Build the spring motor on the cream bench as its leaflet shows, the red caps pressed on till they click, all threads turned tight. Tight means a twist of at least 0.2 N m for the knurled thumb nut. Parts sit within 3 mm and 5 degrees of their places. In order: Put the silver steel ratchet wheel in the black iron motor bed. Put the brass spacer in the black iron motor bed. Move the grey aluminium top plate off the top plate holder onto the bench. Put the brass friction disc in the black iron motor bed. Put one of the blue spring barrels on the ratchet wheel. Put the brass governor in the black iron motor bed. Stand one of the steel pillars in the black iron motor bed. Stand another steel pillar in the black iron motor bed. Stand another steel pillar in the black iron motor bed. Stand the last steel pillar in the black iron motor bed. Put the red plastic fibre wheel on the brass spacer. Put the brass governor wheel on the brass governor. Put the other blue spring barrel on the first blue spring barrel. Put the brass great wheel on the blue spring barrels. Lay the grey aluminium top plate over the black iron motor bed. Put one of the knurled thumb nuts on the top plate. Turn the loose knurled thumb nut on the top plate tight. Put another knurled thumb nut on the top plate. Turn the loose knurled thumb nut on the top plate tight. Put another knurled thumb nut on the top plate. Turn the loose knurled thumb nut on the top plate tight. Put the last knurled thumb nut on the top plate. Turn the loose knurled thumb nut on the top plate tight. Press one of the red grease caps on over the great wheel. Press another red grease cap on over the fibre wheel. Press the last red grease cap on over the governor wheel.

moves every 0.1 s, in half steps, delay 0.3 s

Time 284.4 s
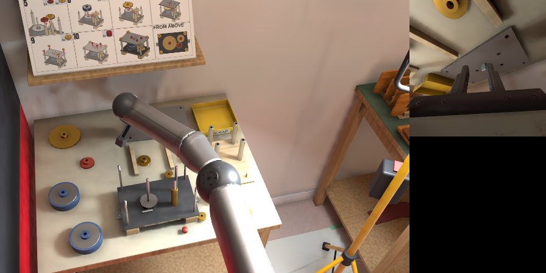C548 R469764490522586545411499546032e516703396

R491504441495552505500
R494506450497542504500
R494510458498530502500
R497516475498518502500
R498520489498508500500
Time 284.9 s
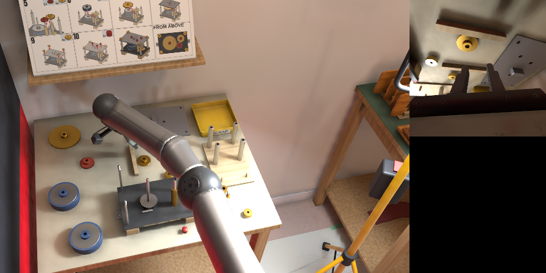C548 R467764473538589524448499586032e506705393

hold
hold
R500500500
hold
R500504500
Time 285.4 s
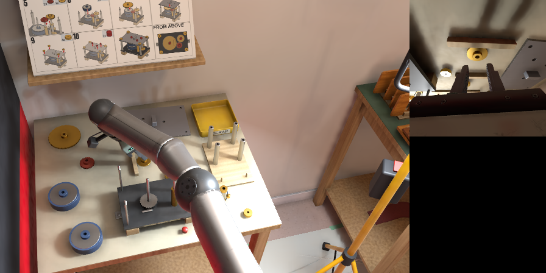C548 R466767468540590518459500591032e505706392

R500518502
R502532502
R500534502
R500528500
R500518500
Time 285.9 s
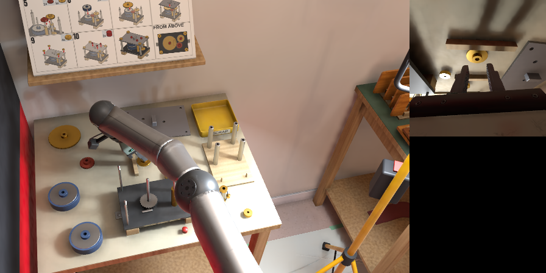C548 R466770468540590518459500591032e504707392

hold
R500500500
R500500500500500500468
R500500500
hold
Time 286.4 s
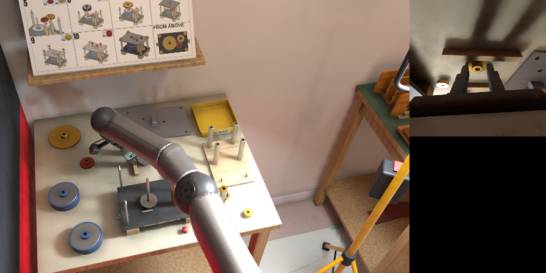C548 R466775469540590518459500591032e504710393

hold
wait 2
R505480493500506500500
R511460484500512500500e524474505
R527436469500524502500
R542420451500538500500
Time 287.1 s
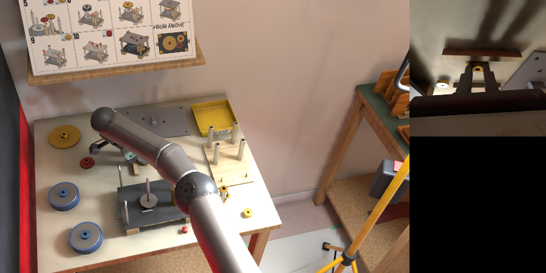C548 R466775468540590518459500591019e504710393

R551406437500550500500
R555404429498558500500
R555404429498560500500
R553410429498558500500e544412472
R550422434498550502500e543414468
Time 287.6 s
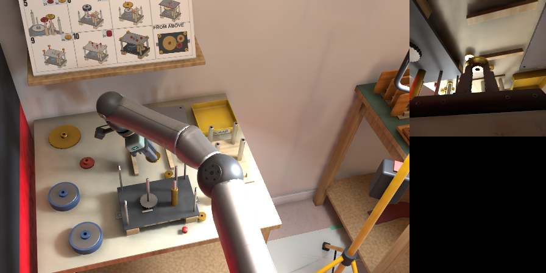C548 R476754456543590505492499600019e516694394

R544436443498540502500
R538462454498528500500
R527486465498518500500
R514506480498512500500
R505518495
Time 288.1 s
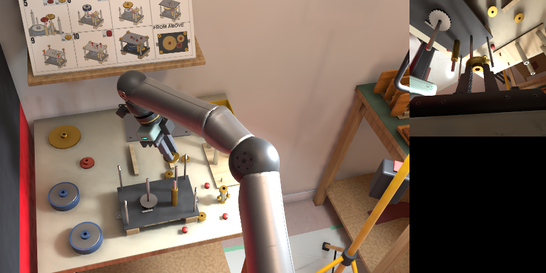C548 R490733439540590485537499593019e531672387

R498516498
hold
hold
hold
hold
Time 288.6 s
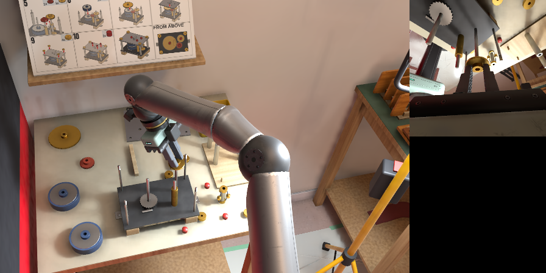C548 R493735435540590481543500590019e535669386

R500504500
R500508500500502500500
R500510500
R500508500
R500508500
R500510500
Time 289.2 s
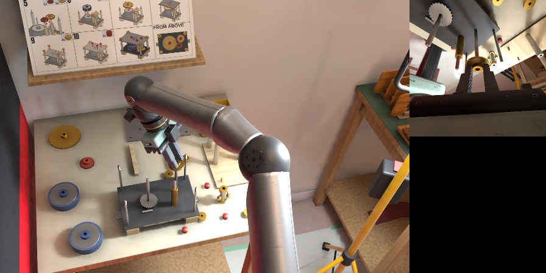C548 R493736435539590481544500590019e536669386

R500510500
R500508500
hold
R500502500
hold
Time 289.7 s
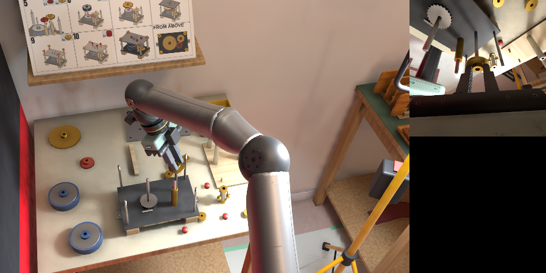C548 R493739435539590481544500590019e536670386

hold
R500516500
R500534500
R500548500
R500556500e503526515
R500558500e505530517
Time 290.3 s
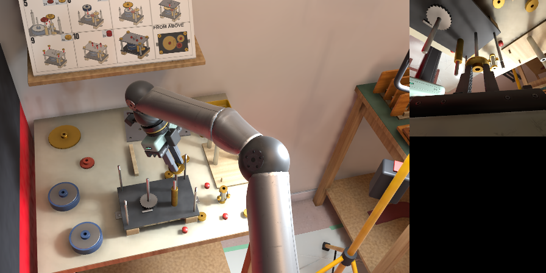C548 R493741435539590481544500590019e536671387

R500560502
R500556500
R500552500
R498538500
R500524500
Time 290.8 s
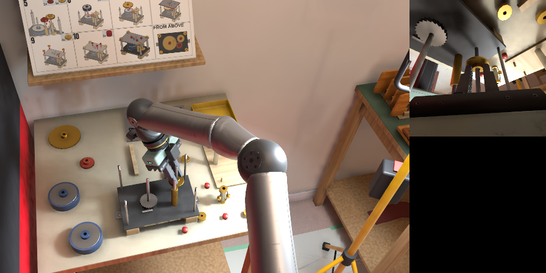C548 R493756435539590481544500590019e536678391

R500510500
hold
R500500500
hold
R500500500500500500510
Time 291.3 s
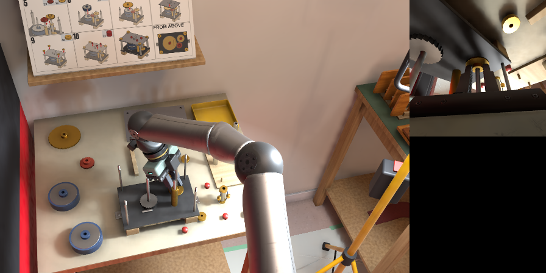C548 R493765435539590481544500590019e535682392

R500500500500500500508
hold
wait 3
R500484500
R500462500
R500436500e507474487
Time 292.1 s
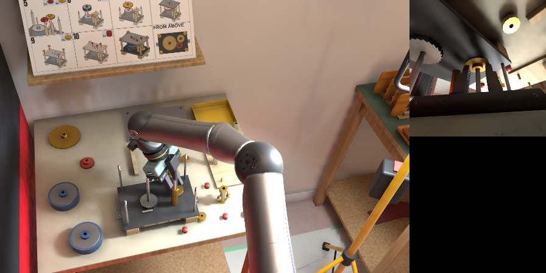C548 R492765435539590481544500590027e535682392

R500416500e505468485
R500410500
R500416500
R496430497
R487446491500500500540
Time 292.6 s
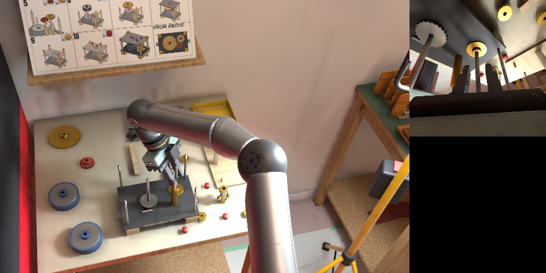C548 R493752435539590481544500590027e536676390

R462466476500504500540
R438484461500508500540e468502498
R418498449498512500540
R408508441498514500500
R401514436500514500500
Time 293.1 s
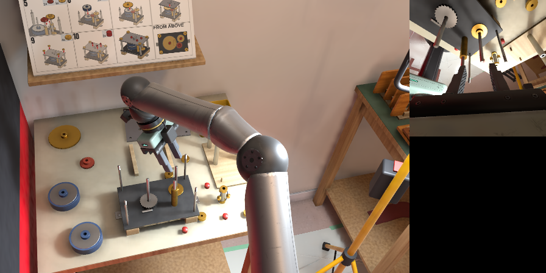C548 R489735432539590481545500589057e533669385

R403518436500516500500e442518497
R404522438500518500500e441524499
R404528440500518500500e438526496
R406536441500516500500e436530494
R413546444500516502500e440534494
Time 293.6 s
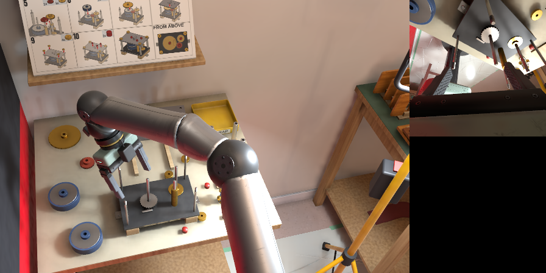C548 R463737416536590475556500583097e519672384

R428556453500514502500e452538497
R446562465500510500500
R465562479500508500500
R482556490500506502500
R494542497
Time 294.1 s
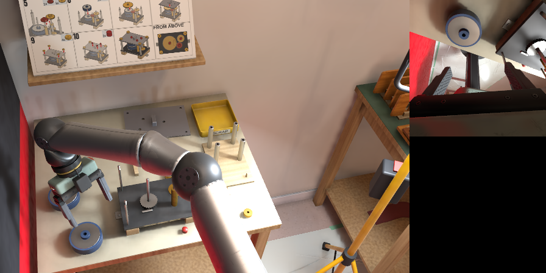C548 R439748400532590470568500573097e502681382

R498526500
R500512500
hold
hold
hold
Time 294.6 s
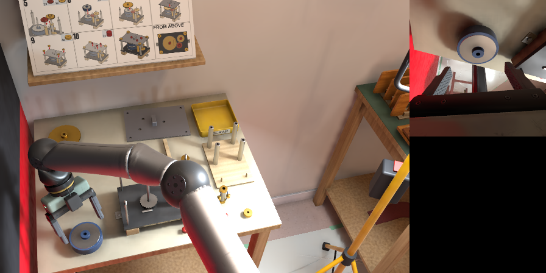C548 R434761397531590468572500570097e498687383

R500516502
R501534504
R501546504
R500548502
R498540500
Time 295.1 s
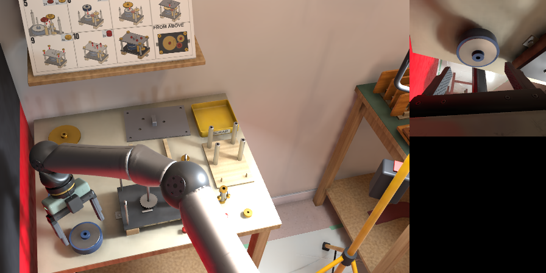C548 R434764397530590468572500570097e497688383

R498528500
R500516500
hold
hold
R500498500500500500460
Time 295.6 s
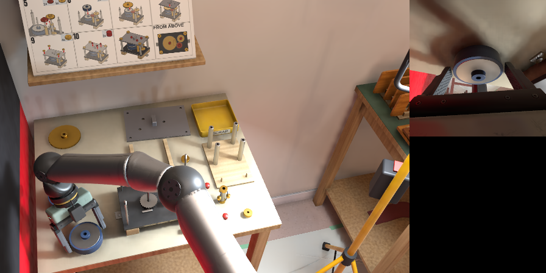C548 R434775398530590468572500570097e496694384

R500500500500500500460
R500500500500500500460
R500500500500500500490
R500500500500500500490
R500500500500500500490
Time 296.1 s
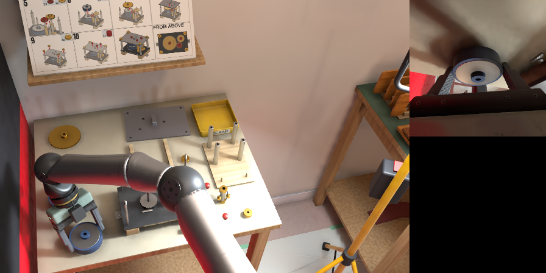C548 R434775398530590468571500570085e496694385

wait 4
R500484500e506496501
R500464500e508486500
R504434503e509468494
R507408505e512456490
R516394511e520450490
R527390518e527448489
R540398526e532452492
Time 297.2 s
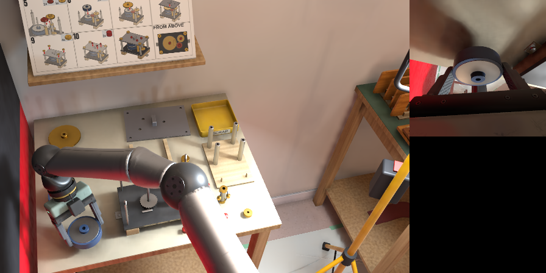C548 R434765398530590469571500570085e497691384

R553406533e540456496
R565420541
R576434548
R585450553
R589462554
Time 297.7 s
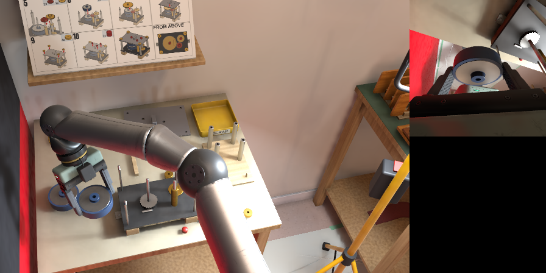C548 R445737405530590469571501570085e506677382

R584478551e553490508
R572494547
R550516534
R531530518
R513530509
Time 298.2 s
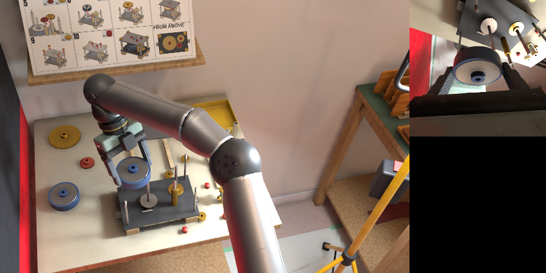C548 R468728420530590469571501570085e521670383

R504520503
R498510500
hold
hold
hold
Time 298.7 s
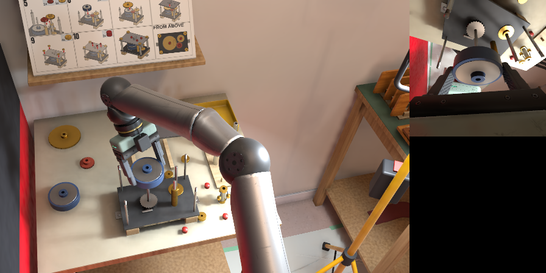C548 R474734424530590468571500570085e526671385

R500498498
R500502498
R500506500
R500508500
R500506500
R500506500
R500508500
